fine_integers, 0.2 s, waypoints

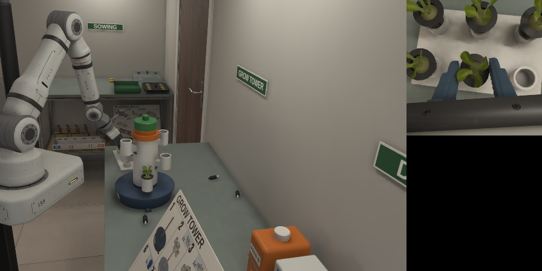R 148 505 868, 35 44 -83, 78 -62 0, 37. Base. Camera 899 -809 1509, -26 90 -36, 95 30 6
14795,50520,86791,-25046,-12107,-7701,3747,0,0,0

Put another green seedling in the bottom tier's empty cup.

15127,50140,89726,-25175,-11783,-7709,3628,0,1,0
